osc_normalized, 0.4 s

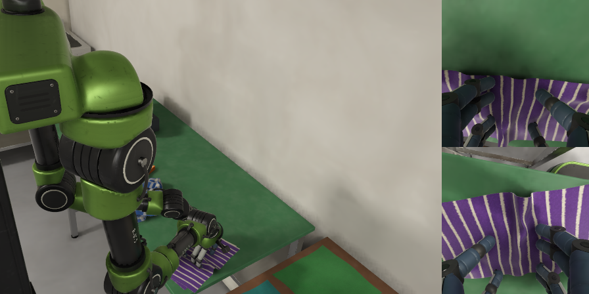R 485 -1 21, -2 11 -99, -97 -24 0, 55, tips 0 -37 146, 12 35 147, -12 35 146. L 468 70 21, 3 -12 -99, 97 24 0, 55, tips 0 36 146, 12 -36 147, -12 -36 147. Base. Camera -133 -765 1071, 55 66 -52, 80 -60 9

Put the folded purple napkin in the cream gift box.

[-0.003, 0.005, -0.026, 0.000, 0.000, 0.000, 0.13, 0.000, 0.000, 0.000, 0.000, 0.000, 0.000, 0.000, 0.000, 0.000, 0.001, 0.002, -0.026, 0.000, 0.000, 0.000, 0.12, 0.000, 0.000, 0.000, 0.000, 0.000, 0.000, 0.000, 0.000, 0.000, 0.000, 0.000, 0.000]
